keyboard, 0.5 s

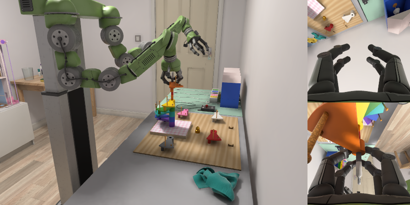R 95 253 1121, 13 83 55, -97 0 24, 23, tips 18 -19 146, 18 20 146, -18 5 145, -18 -5 145. L 308 139 1438, 46 71 -54, 76 0 65, 43, tips 18 30 147, 18 -29 146, -18 -30 147, -18 30 146. Base. Camera 1310, 0 31 95, 100 1 0

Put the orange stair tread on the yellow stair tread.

R> a1 f48 q3 x15
